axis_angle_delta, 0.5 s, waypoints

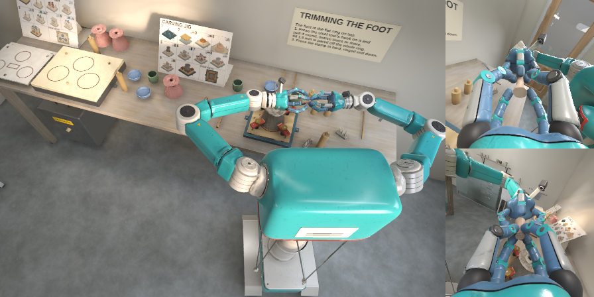R 403 -20 330, 0 100 0, 91 0 -41, 9, tips 0 -10 123, 12 0 123, 0 12 124, -11 0 124. L 405 11 333, 0 -100 -1, -36 -1 93, 38, tips 0 26 123, 26 0 123, 0 -25 123, -25 0 123. Base. Camera -386 348 1256, 52 0 -86, 0 -100 0

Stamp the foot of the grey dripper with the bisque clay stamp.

right position: 0.0 -0.1 0.0; gripper: 0.0; thumb: 0.0 0.8 -0.4; index: -1.0 0.0 -0.5; middle: -0.1 -1.3 -0.6; ring: 1.3 0.0 -0.6
left position: 0.0 -0.4 0.0; gripper: 2.8; thumb: 0.0 -0.5 0.0; index: -0.5 0.0 0.0; middle: 0.0 0.6 0.0; ring: 0.5 0.0 0.0
base: 0.0 0.0 0.0
